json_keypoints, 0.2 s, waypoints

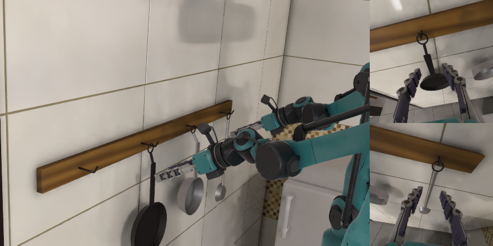R 444 -542 1502, 86 -14 -50, -16 -99 0, 48. L 516 -61 1496, 85 -15 -50, -17 -99 0, 58. Camera 103 1008 1949, 32 -91 -26, -93 -35 8
{"right": {"points": [341.0, -525.2, 1562.0, 449.1, -508.2, 1502.2, 438.2, -575.6, 1502.2]}, "left": {"points": [413.2, -43.5, 1556.3, 508.8, -100.0, 1496.3, 522.2, -22.7, 1496.0]}}

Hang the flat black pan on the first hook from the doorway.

{"right": {"points": [340.9, -525.2, 1562.1, 449.0, -508.3, 1502.2, 438.0, -575.7, 1502.2]}, "left": {"points": [413.9, -40.6, 1555.3, 509.8, -96.9, 1495.6, 523.1, -19.6, 1495.5]}}
